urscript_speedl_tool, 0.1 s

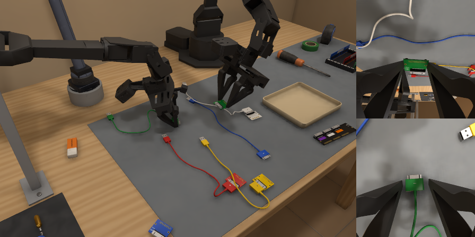R -16 485 630, 26 97 2, 3 1 -100, 39. L 115 425 632, -45 86 -23, 45 -1 -89, 34. Camera 498, 0 61 79, 100 1 0

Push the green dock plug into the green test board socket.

speedl(in_tool([0.000, 0.000, 0.000, 0.00, 0.00, 0.00]), a=5) # right
rq_move(105) # right
speedl(in_tool([-0.018, -0.051, 0.101, 0.32, -0.01, 0.54]), a=5) # left
rq_move(163) # left
